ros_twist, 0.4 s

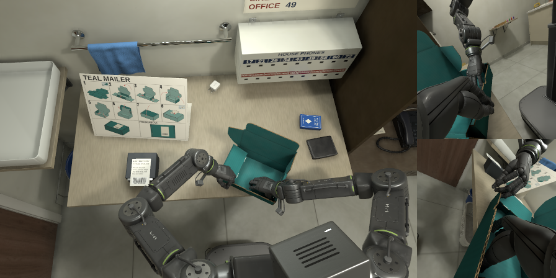R 376 -49 815, -2 -4 -100, 59 81 -4, 81, tips 14 -5 104, 18 89 104, 4 93 104, -11 90 102, -23 87 86. L 400 98 871, -31 -6 -95, 6 99 -8, 0, tips 12 -35 105, 18 -43 106, 3 -43 105, -13 -61 105, -19 -45 91. Base. Camera 110 182 2052, 39 -2 -92, -7 -100 -1

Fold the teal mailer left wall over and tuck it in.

right_twist: {linear: {x: 0.000, y: 0.000, z: 0.000}, angular: {x: 0.00, y: 0.00, z: 0.00}}
right_gripper: {position: 0.081}
right_thumb: {thumb_x: 0.000, thumb_y: 0.000, thumb_z: 0.000}
right_index: {index_x: 0.000, index_y: 0.000, index_z: 0.000}
right_middle: {middle_x: -0.002, middle_y: -0.005, middle_z: 0.003}
right_ring: {ring_x: 0.000, ring_y: 0.000, ring_z: 0.000}
right_little: {little_x: 0.000, little_y: 0.000, little_z: 0.000}
left_twist: {linear: {x: 0.000, y: 0.000, z: 0.000}, angular: {x: 0.00, y: 0.00, z: 0.00}}
left_gripper: {position: 0.000}
left_thumb: {thumb_x: -0.002, thumb_y: 0.010, thumb_z: 0.005}
left_index: {index_x: 0.001, index_y: -0.007, index_z: 0.004}
left_middle: {middle_x: 0.000, middle_y: 0.001, middle_z: 0.001}
left_ring: {ring_x: 0.000, ring_y: 0.003, ring_z: 0.000}
left_little: {little_x: 0.000, little_y: 0.000, little_z: 0.000}
cmd_vel: {linear: {x: 0.000, y: 0.000}, angular: {z: 0.000}}
